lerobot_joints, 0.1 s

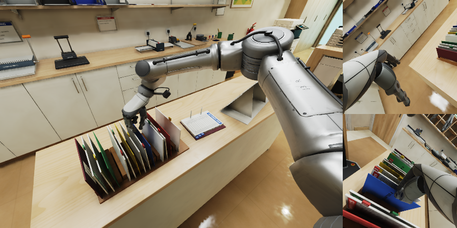R joints 100 42 -92 93 137 -52 -59, 596 12 170, 0 0 -100, -37 93 0, 0, tips 17 40 134, 17 62 135, 6 47 80, -11 44 71. L joints 0 84 45 129 91 -99 36, 430 500 377, 0 0 -100, -100 -1 0, 104, tips 9 10 133, 25 -112 135, 6 -113 135, -11 -113 131. Torso joints 735. Base. Head -14 38. Camera 139 -18 587, 76 -19 -62, -24 -97 0
{"right_j1.pos": 99.5, "right_j2.pos": 42.0, "right_j3.pos": -91.9, "right_j4.pos": 93.0, "right_j5.pos": 137.3, "right_j6.pos": -52.2, "right_j7.pos": -59.1, "right_grip.pos": 0, "right_thumb_x.pos": 16.8, "right_thumb_y.pos": 39.7, "right_thumb_z.pos": 133.9, "right_index_x.pos": 17.4, "right_index_y.pos": 62.2, "right_index_z.pos": 135.1, "right_middle_x.pos": 6.5, "right_middle_y.pos": 47.1, "right_middle_z.pos": 80.0, "right_ring_x.pos": -10.6, "right_ring_y.pos": 43.6, "right_ring_z.pos": 71.1, "left_j1.pos": -0.1, "left_j2.pos": 84.3, "left_j3.pos": 45.3, "left_j4.pos": 128.9, "left_j5.pos": 91.4, "left_j6.pos": -99.2, "left_j7.pos": 35.5, "left_grip.pos": 100, "left_thumb_x.pos": 8.8, "left_thumb_y.pos": 10.0, "left_thumb_z.pos": 133.1, "left_index_x.pos": 24.9, "left_index_y.pos": -112.4, "left_index_z.pos": 134.9, "left_middle_x.pos": 6.5, "left_middle_y.pos": -112.6, "left_middle_z.pos": 135.3, "left_ring_x.pos": -11.3, "left_ring_y.pos": -113.2, "left_ring_z.pos": 131.3, "t1.pos": 735.3, "forward.pos": 0.0, "left.pos": 0.0, "turn_left.pos": 0.0, "pan.pos": -13.9, "tilt.pos": 37.9}

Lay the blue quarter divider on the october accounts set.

{"right_j1.pos": 98.4, "right_j2.pos": 41.9, "right_j3.pos": -92.0, "right_j4.pos": 92.9, "right_j5.pos": 136.5, "right_j6.pos": -51.7, "right_j7.pos": -59.6, "right_grip.pos": 0, "right_thumb_x.pos": 17.2, "right_thumb_y.pos": 40.0, "right_thumb_z.pos": 133.9, "right_index_x.pos": 17.3, "right_index_y.pos": 62.2, "right_index_z.pos": 135.1, "right_middle_x.pos": 6.4, "right_middle_y.pos": 46.6, "right_middle_z.pos": 79.5, "right_ring_x.pos": -10.6, "right_ring_y.pos": 43.6, "right_ring_z.pos": 71.2, "left_j1.pos": -0.1, "left_j2.pos": 84.3, "left_j3.pos": 45.3, "left_j4.pos": 128.9, "left_j5.pos": 91.4, "left_j6.pos": -99.2, "left_j7.pos": 35.5, "left_grip.pos": 100, "left_thumb_x.pos": 8.8, "left_thumb_y.pos": 9.9, "left_thumb_z.pos": 133.1, "left_index_x.pos": 24.9, "left_index_y.pos": -112.4, "left_index_z.pos": 134.9, "left_middle_x.pos": 6.5, "left_middle_y.pos": -112.6, "left_middle_z.pos": 135.3, "left_ring_x.pos": -11.3, "left_ring_y.pos": -113.2, "left_ring_z.pos": 131.3, "t1.pos": 735.3, "forward.pos": 0.1, "left.pos": 0.0, "turn_left.pos": 0.0, "pan.pos": -14.0, "tilt.pos": 37.9}
